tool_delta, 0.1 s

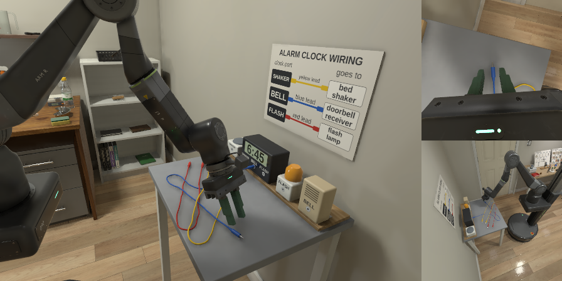R 76 433 503, 33 89 -32, -70 0 -71, 30. Base. Camera 489, 1 40 92, 100 -2 0

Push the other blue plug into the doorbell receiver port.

R499503505500501501500 B500500500
